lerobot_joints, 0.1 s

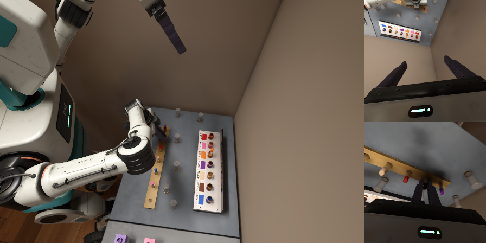R joints 100 4 -113 99 -109 72 -73, 479 19 38, 42 -5 -91, 11 99 0, 16. L joints 139 -2 -85 36 98 -108 40, 533 39 550, 50 0 -87, 0 100 0, 128. Torso joints 318. Base. Camera 383 -514 858, 21 58 -79, 96 -28 5
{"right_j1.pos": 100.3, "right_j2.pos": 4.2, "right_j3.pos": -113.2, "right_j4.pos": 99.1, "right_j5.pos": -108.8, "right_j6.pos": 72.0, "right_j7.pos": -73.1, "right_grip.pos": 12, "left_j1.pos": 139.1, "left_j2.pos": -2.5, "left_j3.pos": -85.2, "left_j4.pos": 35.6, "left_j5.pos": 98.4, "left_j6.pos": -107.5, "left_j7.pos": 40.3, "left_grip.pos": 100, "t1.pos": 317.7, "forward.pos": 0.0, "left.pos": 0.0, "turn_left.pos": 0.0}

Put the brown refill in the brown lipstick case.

{"right_j1.pos": 100.3, "right_j2.pos": 4.3, "right_j3.pos": -113.2, "right_j4.pos": 99.2, "right_j5.pos": -108.8, "right_j6.pos": 72.0, "right_j7.pos": -73.1, "right_grip.pos": 0, "left_j1.pos": 139.1, "left_j2.pos": -2.5, "left_j3.pos": -85.2, "left_j4.pos": 35.6, "left_j5.pos": 98.4, "left_j6.pos": -107.5, "left_j7.pos": 40.3, "left_grip.pos": 100, "t1.pos": 317.7, "forward.pos": 0.0, "left.pos": 0.0, "turn_left.pos": 0.0}
